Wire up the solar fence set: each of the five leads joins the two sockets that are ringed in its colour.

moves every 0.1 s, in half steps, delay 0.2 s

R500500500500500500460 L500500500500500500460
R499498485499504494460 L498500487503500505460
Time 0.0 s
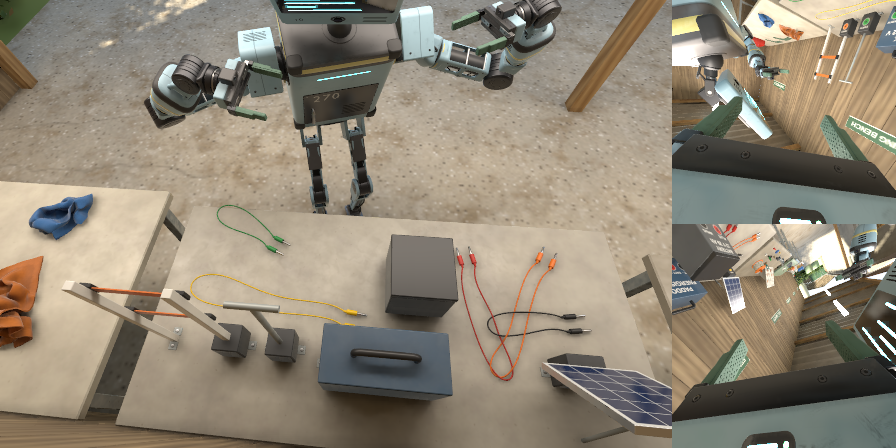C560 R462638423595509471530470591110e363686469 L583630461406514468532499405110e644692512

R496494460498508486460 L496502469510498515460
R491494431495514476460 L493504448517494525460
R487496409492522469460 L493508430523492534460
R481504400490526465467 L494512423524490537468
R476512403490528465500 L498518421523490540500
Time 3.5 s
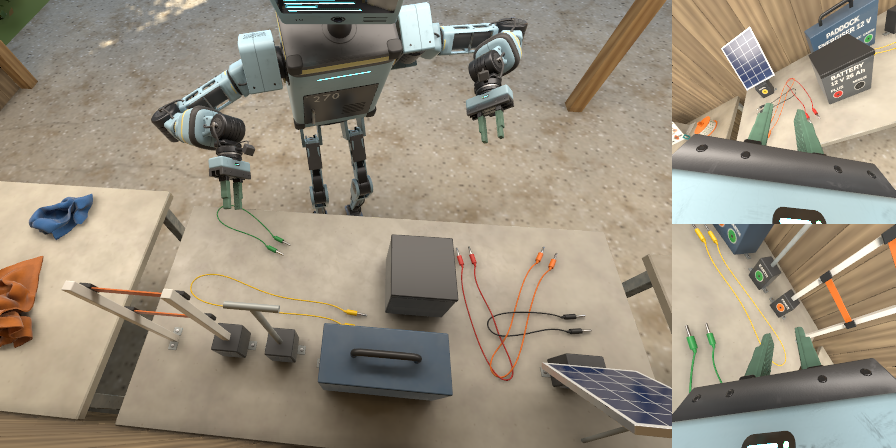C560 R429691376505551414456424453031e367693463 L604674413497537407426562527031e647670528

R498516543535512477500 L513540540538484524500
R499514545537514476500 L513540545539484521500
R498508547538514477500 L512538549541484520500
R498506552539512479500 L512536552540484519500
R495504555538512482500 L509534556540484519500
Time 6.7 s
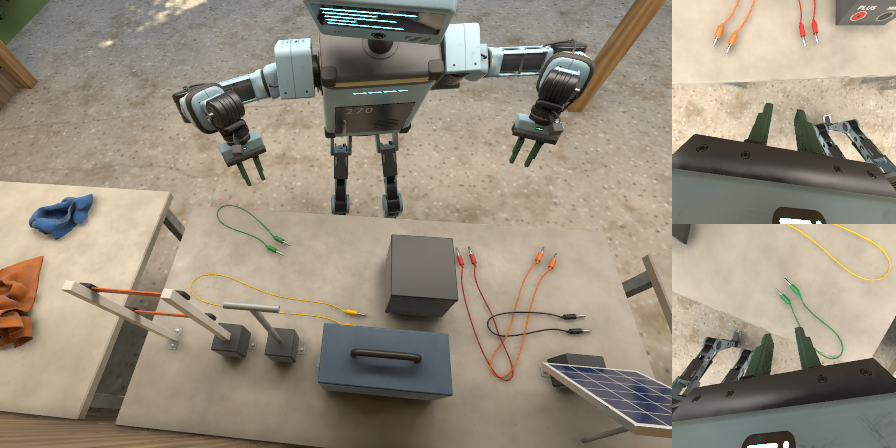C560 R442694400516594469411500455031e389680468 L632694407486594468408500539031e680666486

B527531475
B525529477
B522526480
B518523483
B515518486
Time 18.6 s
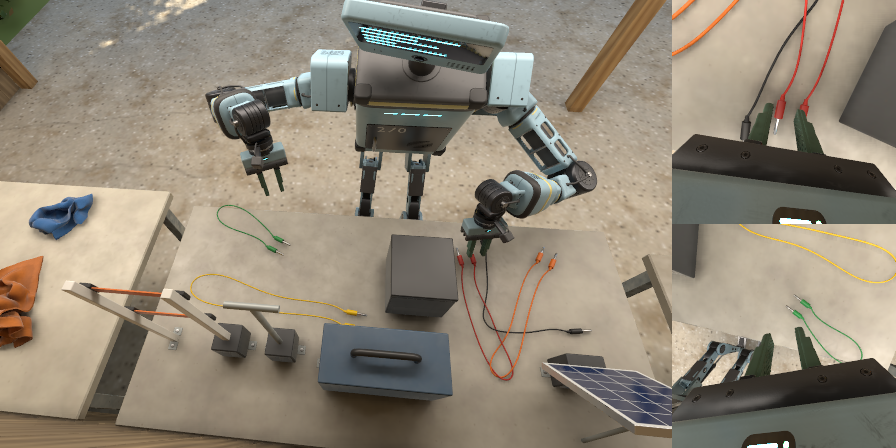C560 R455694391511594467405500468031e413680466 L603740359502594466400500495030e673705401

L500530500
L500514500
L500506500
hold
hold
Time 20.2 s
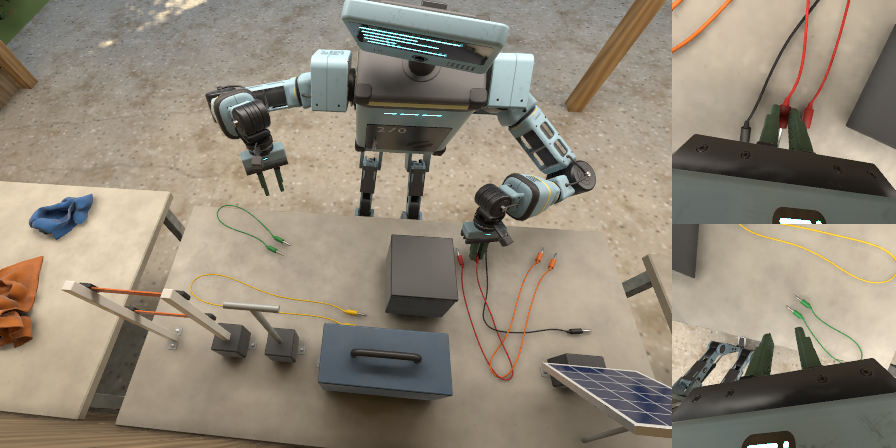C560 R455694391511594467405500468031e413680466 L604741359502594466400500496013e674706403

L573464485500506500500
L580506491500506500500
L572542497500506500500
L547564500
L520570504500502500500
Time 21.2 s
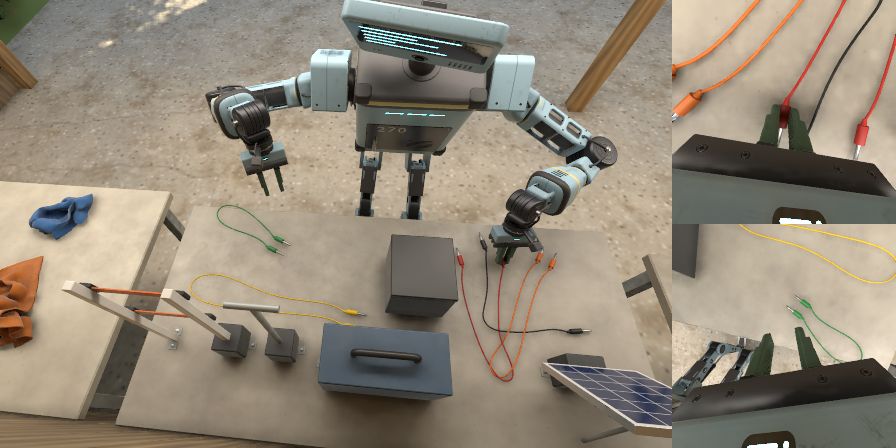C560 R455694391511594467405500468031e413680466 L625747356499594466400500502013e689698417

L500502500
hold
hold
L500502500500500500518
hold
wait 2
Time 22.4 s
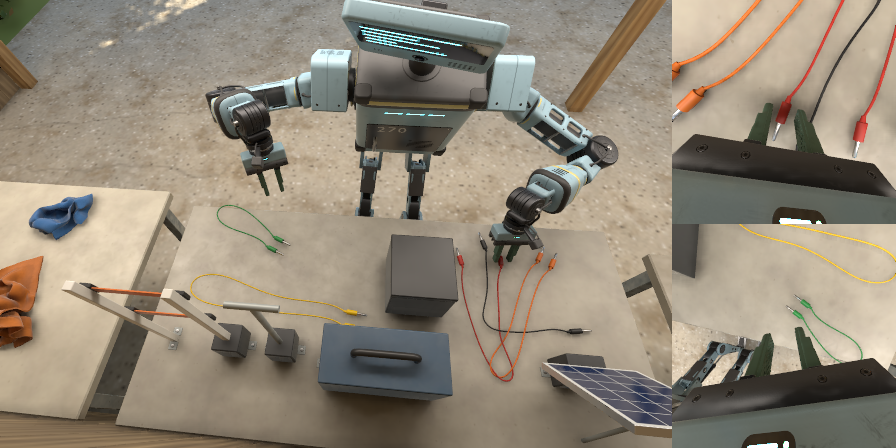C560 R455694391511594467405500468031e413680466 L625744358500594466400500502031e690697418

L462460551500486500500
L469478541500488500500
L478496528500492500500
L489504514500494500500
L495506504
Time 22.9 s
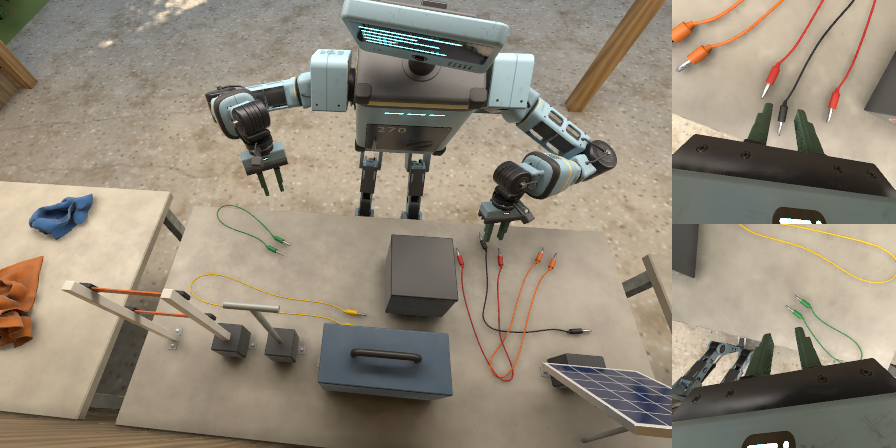C560 R455694391511594467405500468031e413680466 L617733370503594466400500491031e687697413

hold
hold
hold
L501520502
L501542502
L500554500
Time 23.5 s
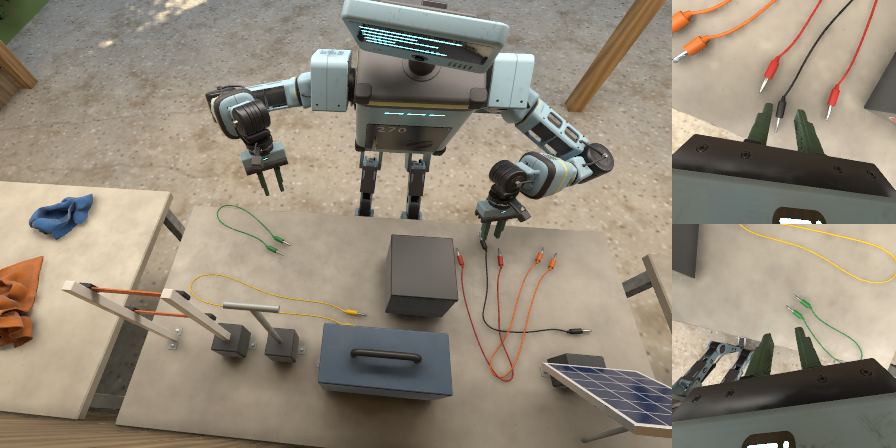C560 R455694391511594467405500468031e413680466 L615734372504594466401500488031e685699412

L500556500
L500546500
L500530500
L500514500
L500506500
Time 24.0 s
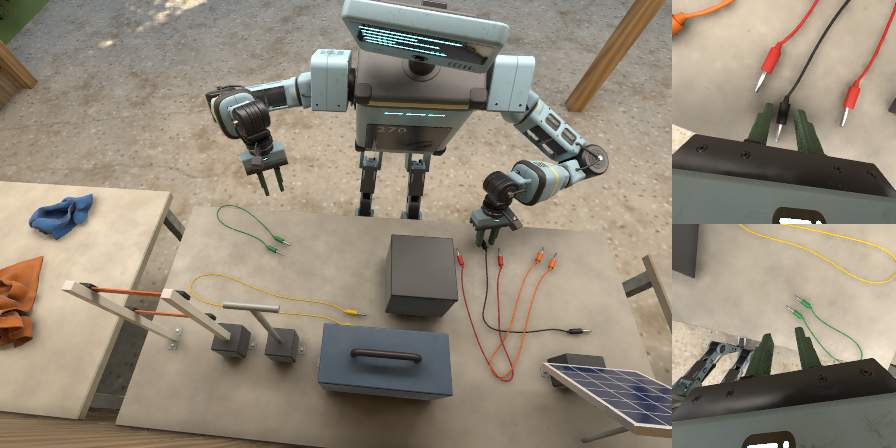C560 R455694391511594467405500468031e413680466 L615747372504594466401500488031e686703416

hold
hold
L500506500501500502468
hold
hold
hold
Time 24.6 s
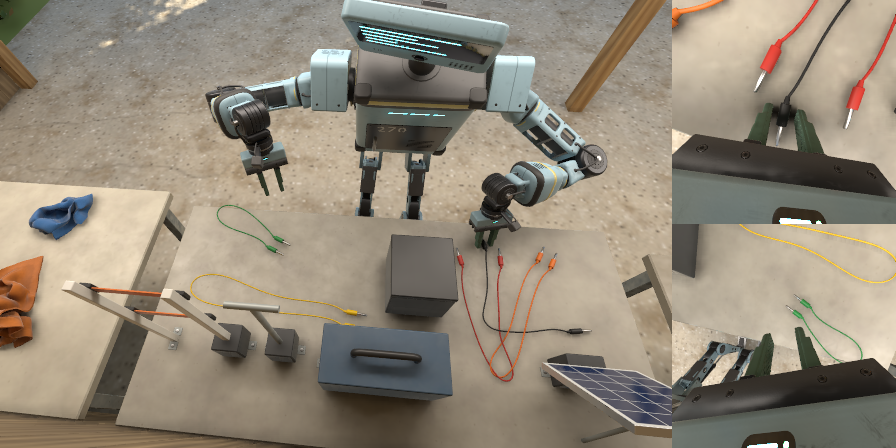C560 R455694391511594467405500468031e413680466 L615748372504594465401500488031e686704416

hold
hold
L496502500
L496492502
L498474501
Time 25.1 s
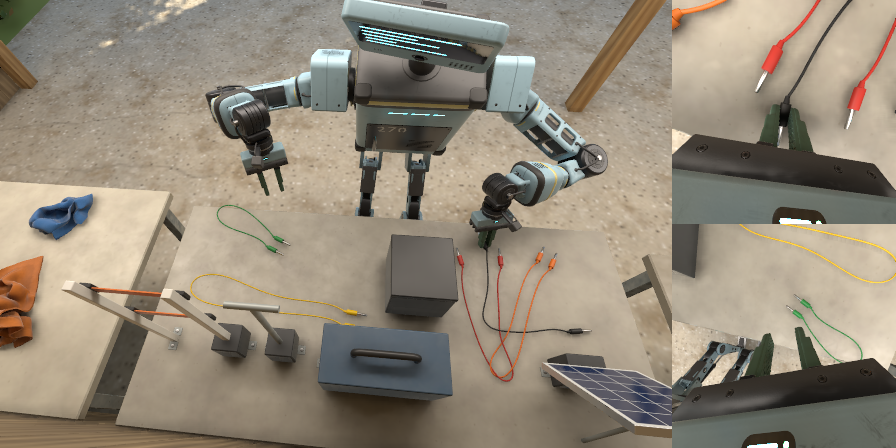C560 R455694391511594467405500468031e413680466 L616748372504594465401500488013e686703416

L502454499
L507436501
L518420500e510458489
L531416501502498499500e521448499
L544420504
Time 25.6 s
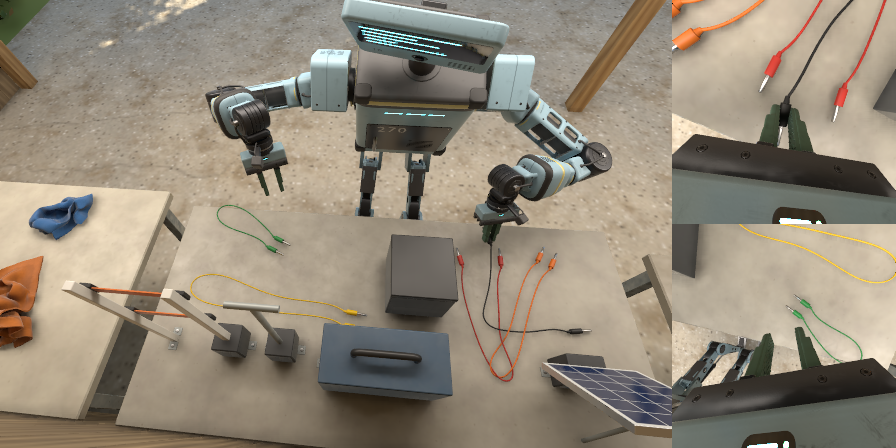C560 R455694391511594467405500468031e413680466 L616737372503594466401499488013e686700415

L561442502500498500500
L580476500
L588508498500498500500
L586530494498496501500
L565552493
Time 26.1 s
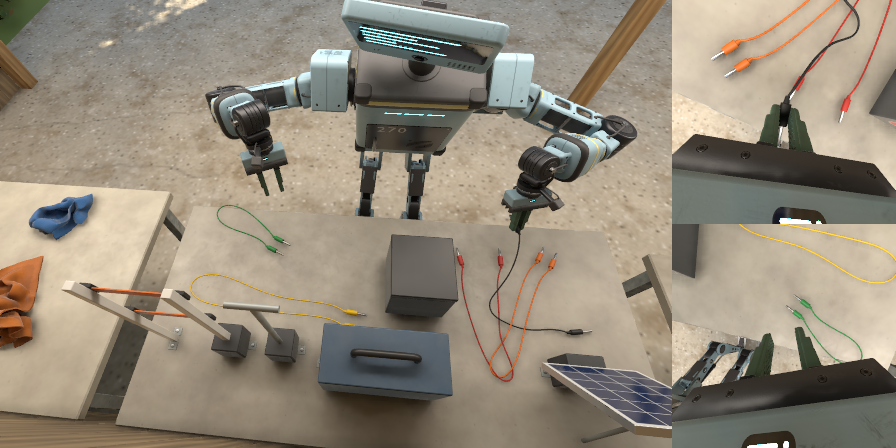C560 R455694391511594467405500468031e413680466 L633723372504594466401500487013e697684424

L531574494
L509582496
L501576497
L500560500
L501540502499500498500
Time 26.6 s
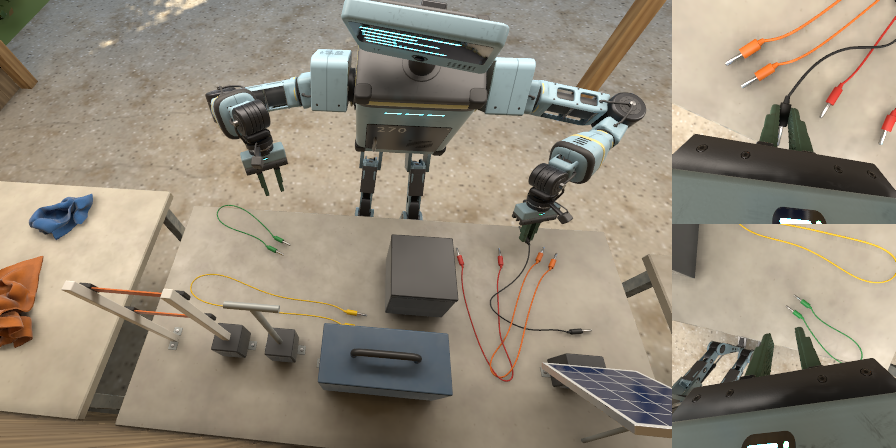C560 R455694391511594467405500468031e413680466 L644740371504594466401499485013e702675437

L501524502
L498514501
L499508498
hold
hold
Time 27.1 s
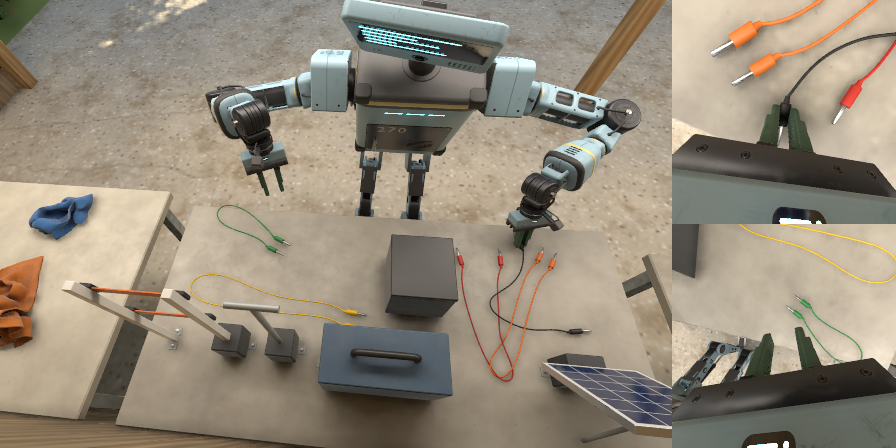C560 R455694391511594467405500468031e413680466 L644748371505594466401500485013e701680436

L500502500500500500518
hold
hold
hold
L502492504
L501472511
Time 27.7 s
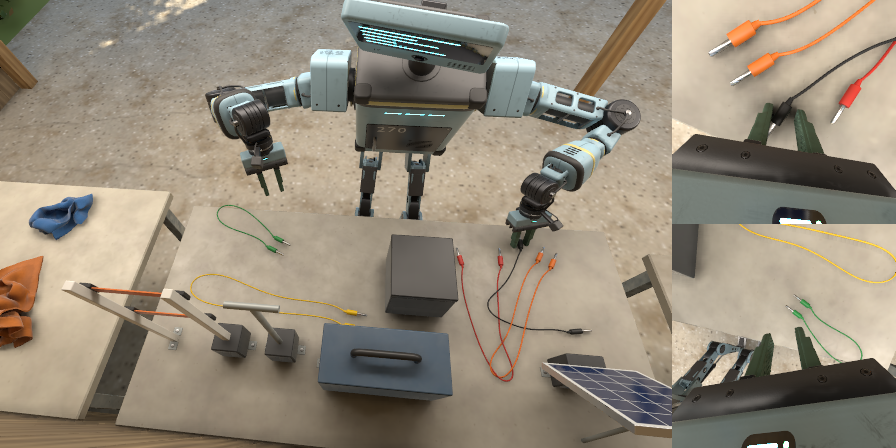C560 R455694391511594467405500468031e413680466 L643748371505594466401500485031e701680435

L487450504500504500500
L467440487500508500500
L449444467501512502500
L438458450503516501500e466558430
L439472442502516499500e456556421
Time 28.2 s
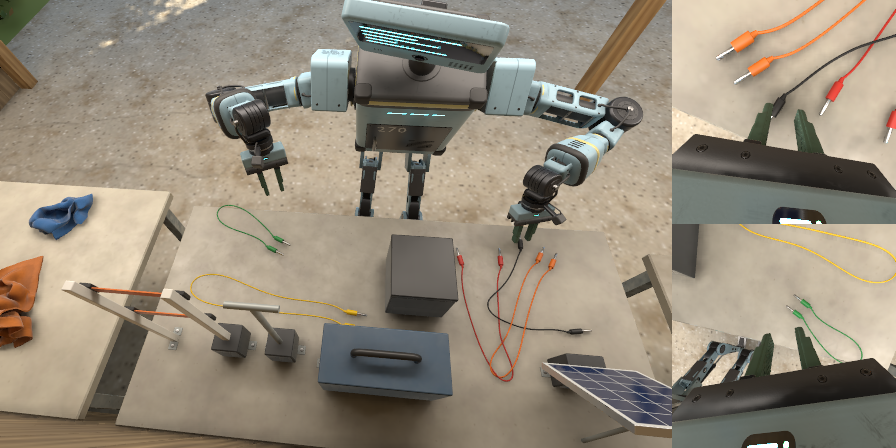C560 R455694391511594467405500468031e413680466 L640739371504594465401500488031e701679434

L446484448500512500500
L460496462500510500500
L475508476
L488512488500504500500
hold
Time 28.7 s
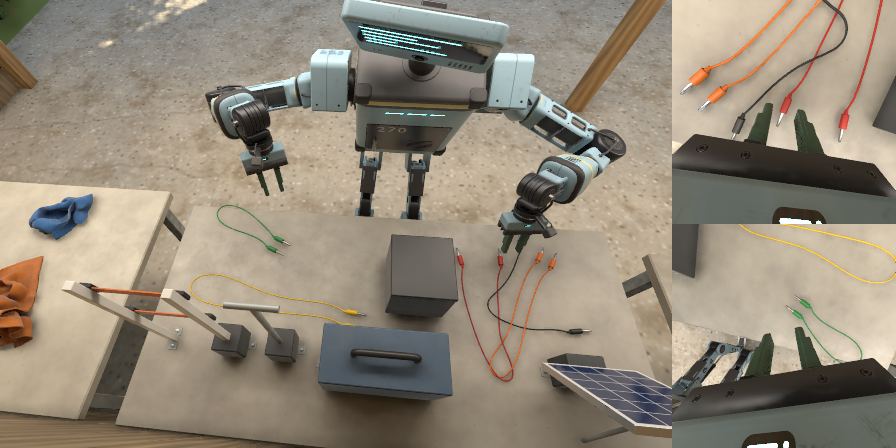C560 R455694391511594467405500468031e413680466 L627732359500594466400500500031e691692417

hold
hold
hold
L503522501498510501500
L504542503499518498500
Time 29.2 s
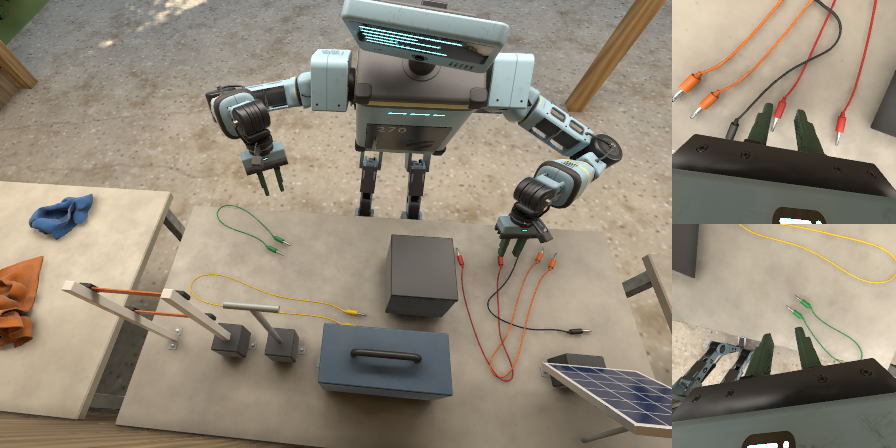C560 R455694391511594467405500468031e413680466 L624734357499594466400500503031e690694415

L504554503499520498500
L503554501500518500500
L503544501500510500500
L500530500
L498516501
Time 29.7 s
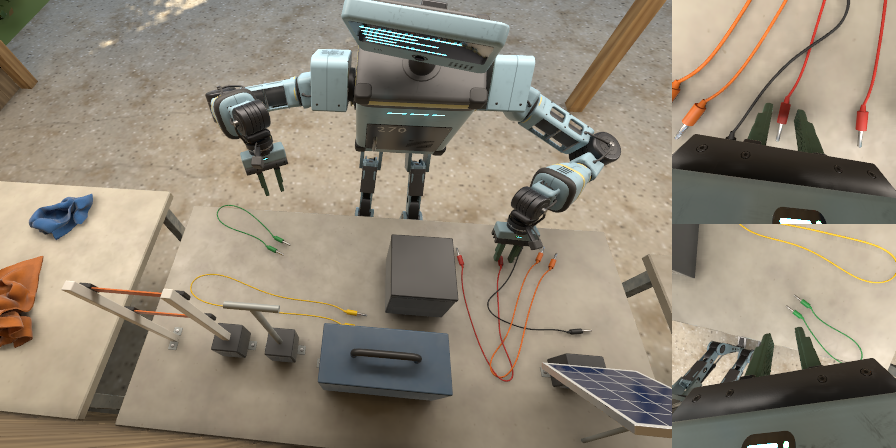C560 R455694391511594467405500468031e413680466 L625746357494594467402500517031e691695419

L500506500
hold
hold
L500502500500500500468
hold
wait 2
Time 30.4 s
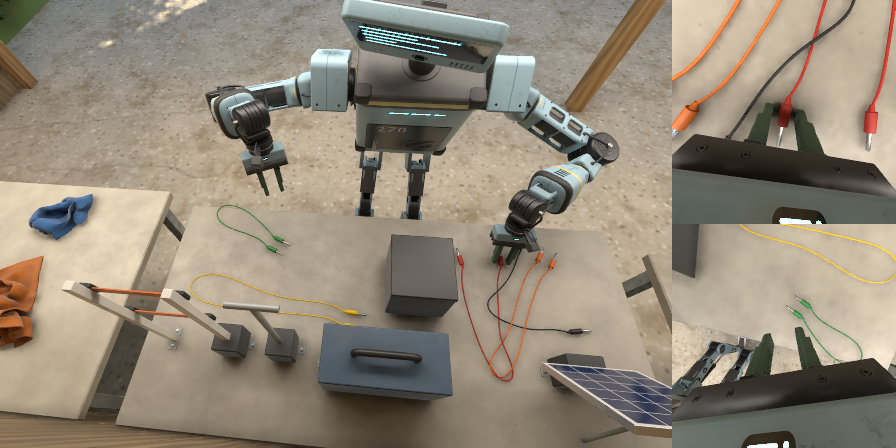C560 R455694391511594467405500468031e413680466 L625748357494594466402500518031e691697420

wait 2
L500496500
L498486501
L488470499500502500500
L473460499500506500500
L445458497500510500500
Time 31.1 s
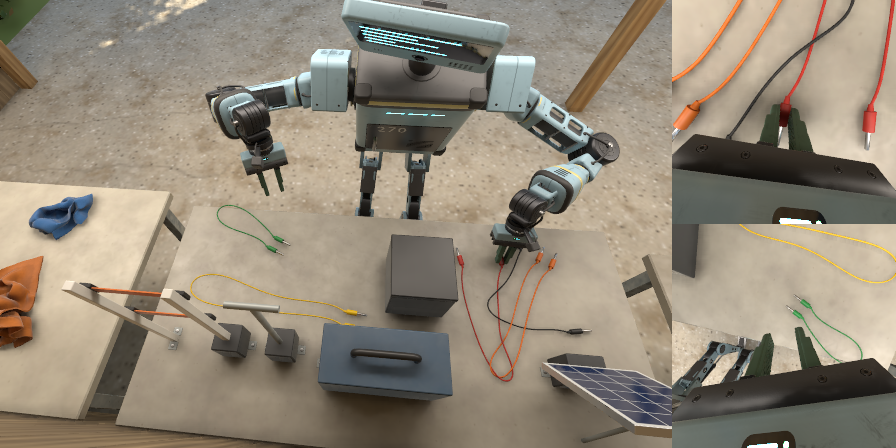C560 R455694391511594467405500468031e413680466 L625747357494594466402500518013e691696420

L416466496500514500500e450524437
L403464491500518500500
L408448484500518500500
L426432475501514502500
L446418466501512502500
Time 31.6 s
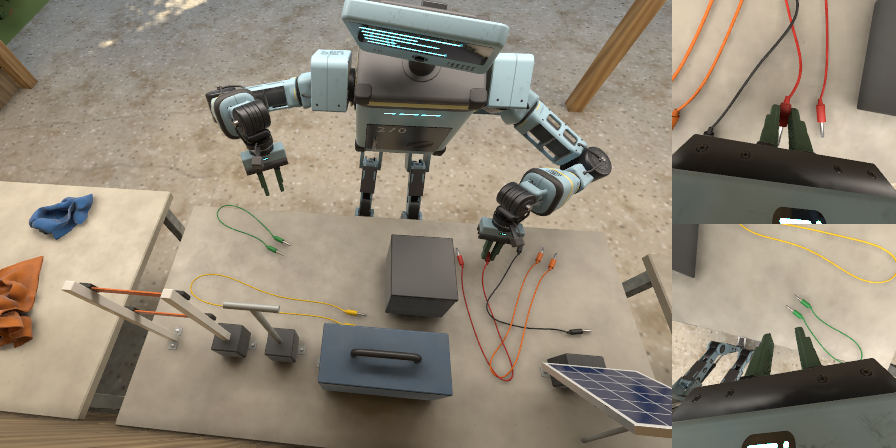C560 R455694391511594467405500468031e413680466 L611738356491594467404500527013e681700407

L465408459500510500500
L481404456500510500500e467450454
L507408455500512500500e495432471
L537416458498514501500e519434493
L564426463498516501500
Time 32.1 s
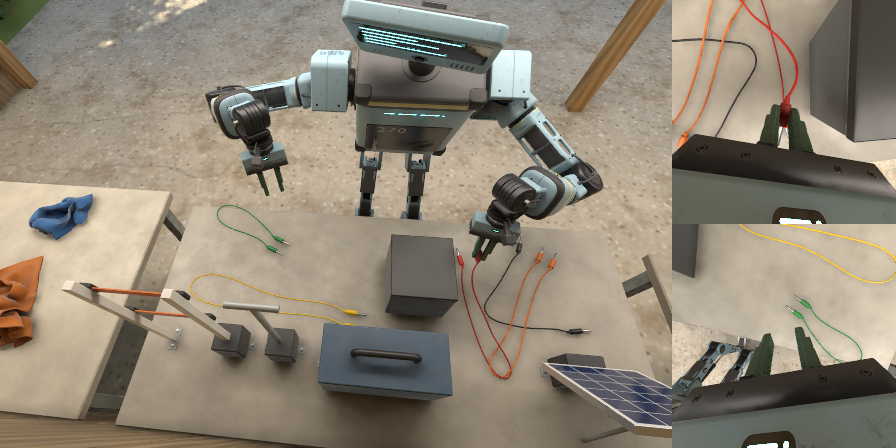C560 R455694391511594467405500468031e413680466 L595714346487594469408500539013e667694391

L579436467500516500500
L589452473500514500500
L595466477500516500500
L601484480498518501500
L605504488497518499500
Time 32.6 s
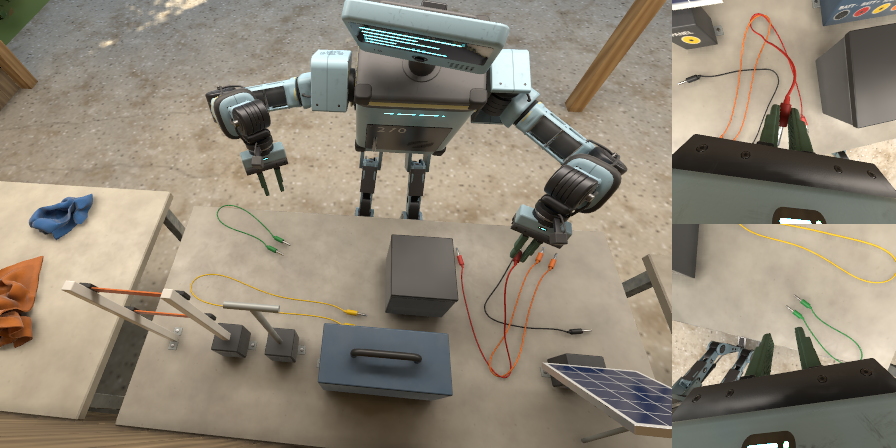C560 R455694391511594467405500468031e413680466 L612695336482594471415500552013e675681393

L603524493499518498500
L599536495499518498500
L594546497500518500500e538500553
L593556500500516500500e536498552
L589562500499516498500e529504546
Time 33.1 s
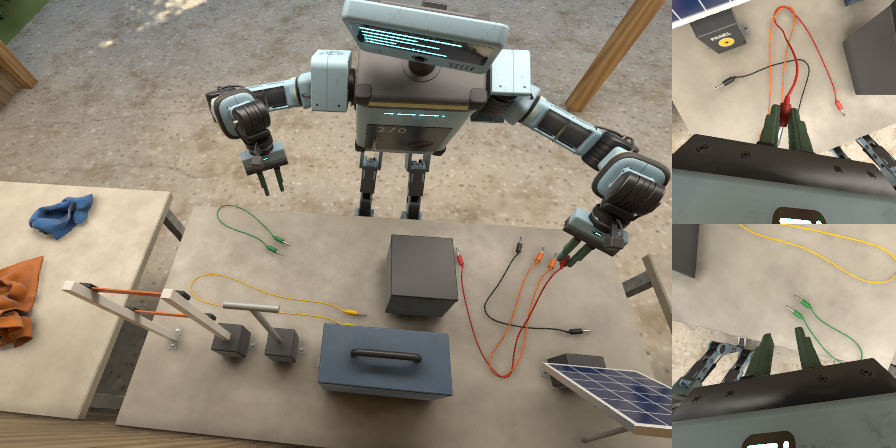C560 R455694391511594467405500468031e413680466 L640698333478594474425500566013e687681407

L582570501499514498500e521512539
L573574501499512498500
L566584499499512498500
L557592499499510498500
L548596499499508498500
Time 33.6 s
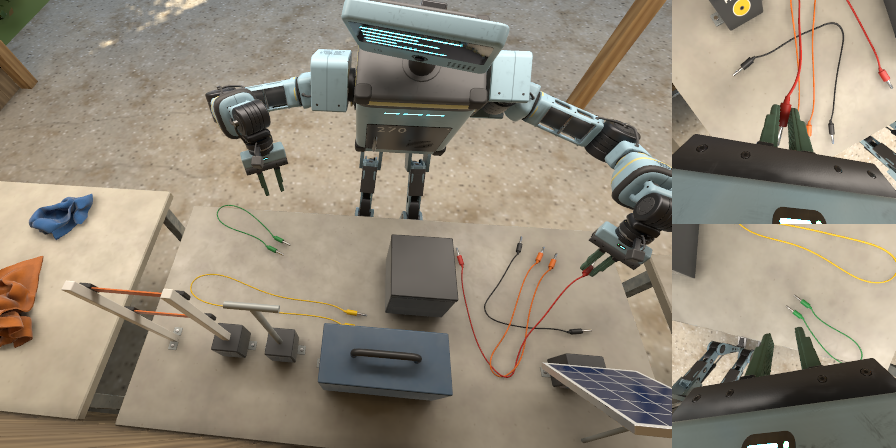C560 R455694391511594467405500468031e413680466 L663716333474594478436500576013e695682418

L533592500500506500500
L520582499500504500500
L511564499
L504546500
L500530500
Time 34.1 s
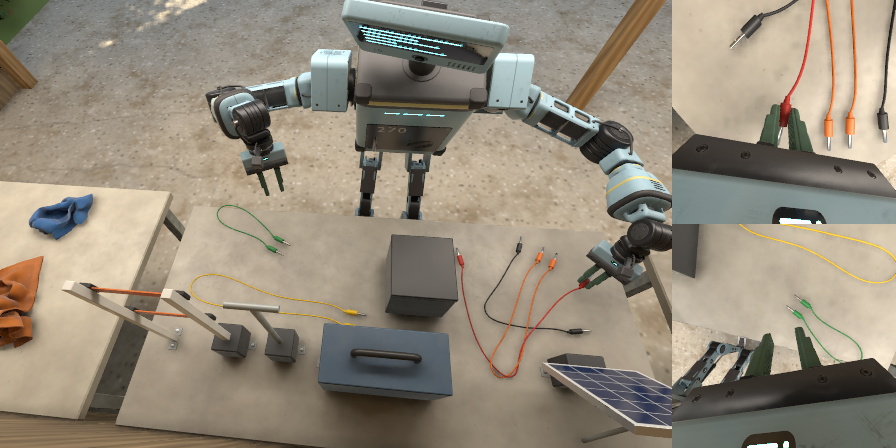C560 R455694391511594467405500468031e413680466 L674741333472594480442500581013e695688421

L500516500
L500506500
hold
hold
L500500500
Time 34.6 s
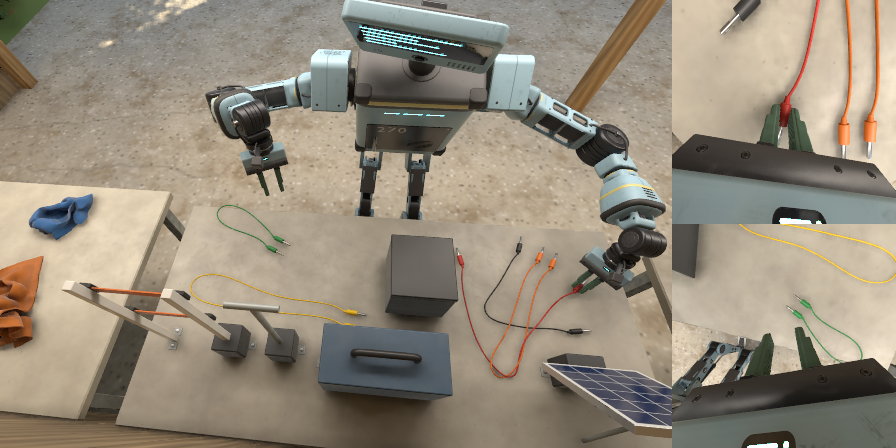C560 R455694391511594467405500468031e413680466 L675748333473594480442500581013e694690421

hold
L500500500500502500518
hold
L500500500500500500500
hold
L504488503
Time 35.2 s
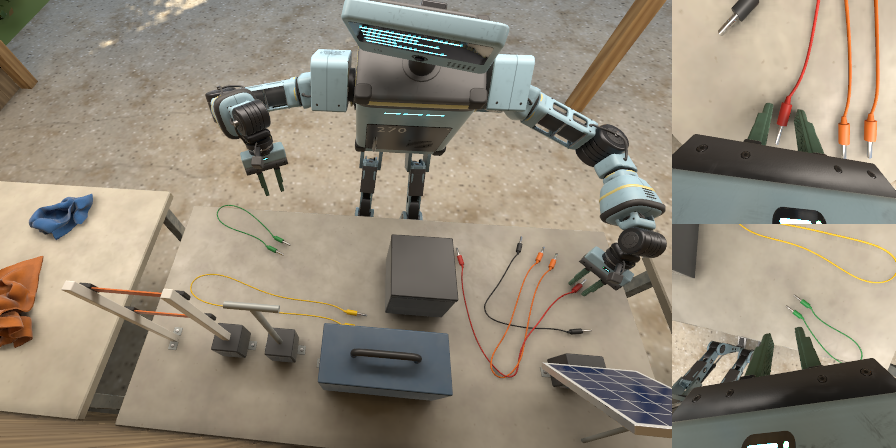C560 R455694391511594467405500468031e413680466 L675748333472594480442500582031e694690421

L511466508
L493450517500494500500
L455448526500486500500
L422456531500478500500
L406470531501472502500
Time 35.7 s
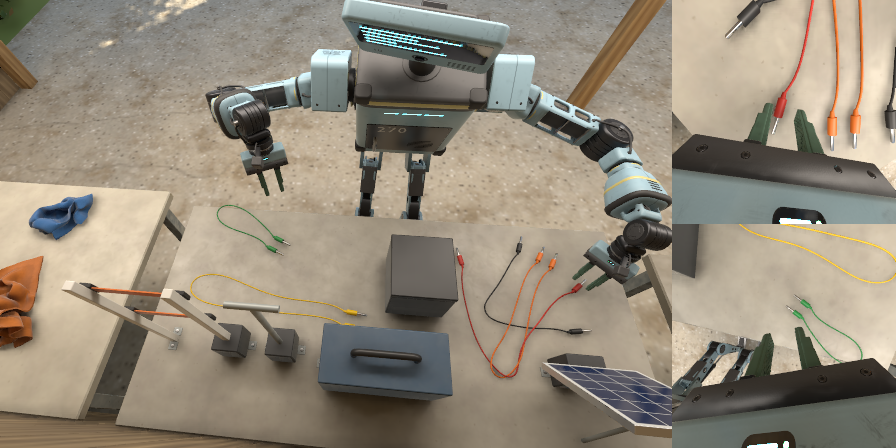C560 R455694391511594467405500468031e413680466 L673740336473594479439500579031e696687424

L403482529501468502500e505488506
L402486527501466502500
L400486528501466502500
L398490528501466502500
L400492528501464502500
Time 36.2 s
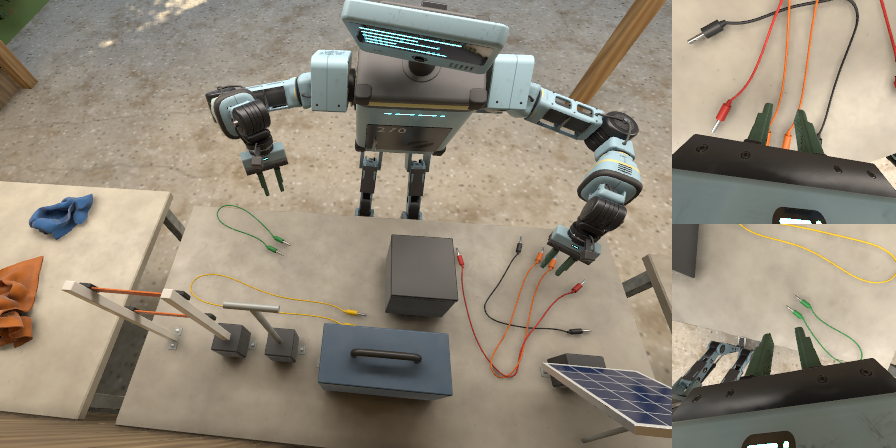C560 R455694391511594467405500468031e413680466 L650734343480594473421501562031e698683427

L400492528501464502500
L400494528501466502500
L399496526501466502500
L400498528500464500500
L400500528500464500500
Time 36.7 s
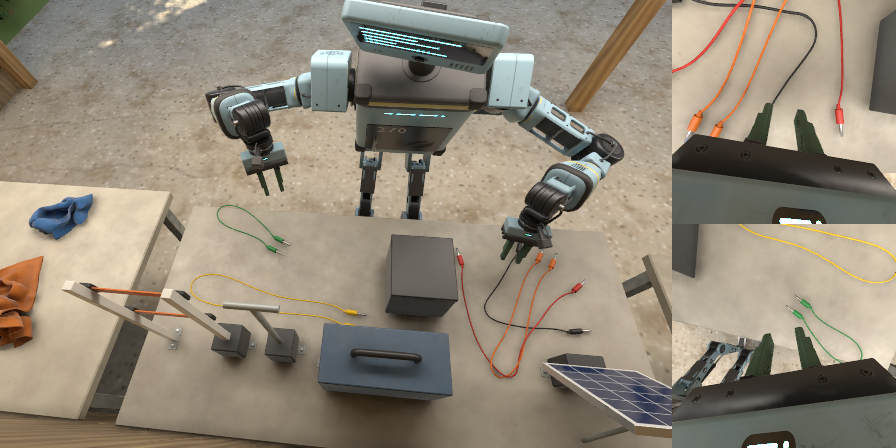C560 R455694391511594467405500468031e413680466 L623731351489594467406500533031e690693415

L406504525501468502500e415536434
L419508521501472502500e427514444
L442512517500478500500e447498459
L465516510500484500500e468496475
L483514506e485496487
